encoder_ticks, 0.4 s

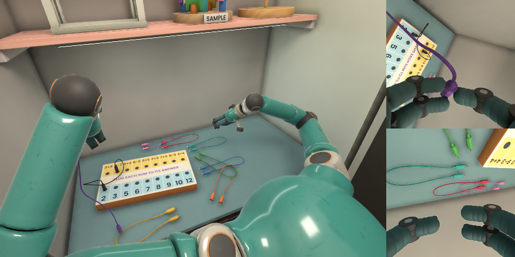R joints 94 74 -29 124 69 -88 -18, 572 -179 192, 66 20 -72, -1 97 26, 22, tips 0 -20 129, 12 19 131, -12 19 131. L joints 152 105 -57 109 95 -102 -127, 465 374 438, 76 2 -65, 63 25 74, 5, tips 0 12 130, 12 -13 131, -12 -8 130. Torso joints 299. Base. Camera -77 373 716, 72 -44 -54, -55 -84 -4
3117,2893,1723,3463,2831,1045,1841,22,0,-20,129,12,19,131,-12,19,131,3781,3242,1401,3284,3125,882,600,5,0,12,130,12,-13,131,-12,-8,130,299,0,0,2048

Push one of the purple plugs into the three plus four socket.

3117,2893,1723,3463,2831,1045,1841,22,0,-20,129,12,19,131,-12,19,131,3652,3203,1335,3415,2955,903,595,0,0,9,128,12,-9,128,-12,-9,131,299,0,0,2048
